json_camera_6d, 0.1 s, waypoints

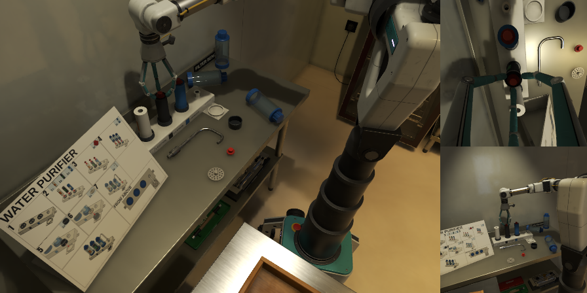R -212 -190 1119, 0 67 74, 30 71 -64, 38, tips 0 -25 199, 23 14 199, -22 12 200. Base. Camera 884, 0 -67 -74
{"arm": {"position": [-0.212, -0.190, 1.119], "rotation": [0.955, -0.219, 0.199, 0.296, 0.709, -0.640], "gripper": 0.038, "thumb": [0.000, -0.025, 0.199], "index": [0.023, 0.014, 0.199], "middle": [-0.022, 0.012, 0.200]}, "base": [0.000, 0.000, 0.000]}

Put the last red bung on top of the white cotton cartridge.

{"arm": {"position": [-0.192, -0.202, 1.090], "rotation": [0.957, -0.211, 0.197, 0.288, 0.711, -0.641], "gripper": 0.038, "thumb": [0.000, -0.025, 0.199], "index": [0.022, 0.013, 0.199], "middle": [-0.022, 0.012, 0.200]}, "base": [0.000, 0.000, 0.000]}
